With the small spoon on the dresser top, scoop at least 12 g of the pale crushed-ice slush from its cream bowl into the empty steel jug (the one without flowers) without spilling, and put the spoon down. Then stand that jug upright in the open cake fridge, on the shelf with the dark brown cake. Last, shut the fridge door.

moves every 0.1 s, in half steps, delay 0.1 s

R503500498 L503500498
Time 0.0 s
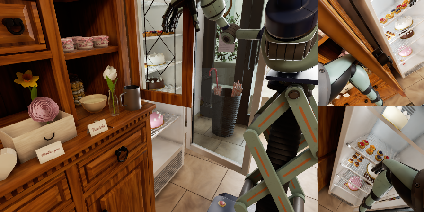C522 R535503555500600501417499556096t515488623i521606624m504606625r487607622e609515556 L523504442499600500583501444096t515512623i521394624m504394625r487393622e555454342

R503498498 L496498488
L486498473
L479498461
L477498457
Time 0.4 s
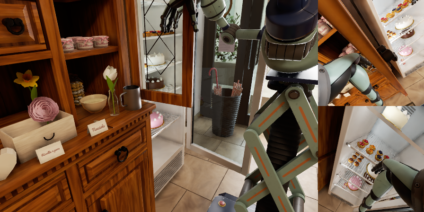C522 R536503555500600500417499556096t515488623i521606624m504606625r487607622e609515556 L521504439500600500583501444096t515512623i521394624m504394625r487393622e555457340

L485498469
L495498486
L502498496
hold
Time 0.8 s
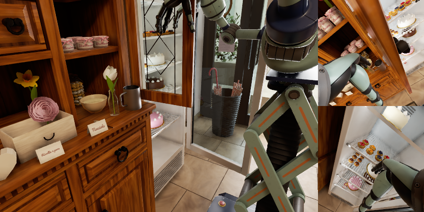C522 R535503554500600501417499556096t515488623i521606624m504606625r487607622e609515556 L517504433500600501583501444096t515512623i521394624m504394625r487393622e554463335

hold
hold
hold
L505496494
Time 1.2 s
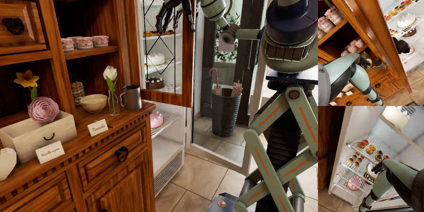C522 R535503555500600501417499556096t515488623i521606624m504606625r487607622e609515556 L517504433499600500583501444096t515512623i521394624m504394625r487393622e554463335

hold
L505496497
hold
hold
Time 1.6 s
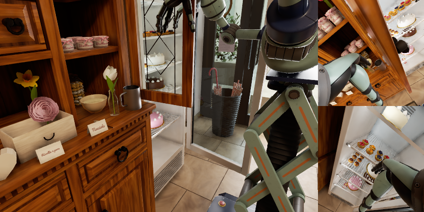C522 R536503555500600501417499556096t515488623i521606624m504606625r487607622e609515556 L518504433499600500583501444096t515512623i521394624m504394625r487393622e554463335

hold
L500498497
L496498498504498499500
L487498499510496500500
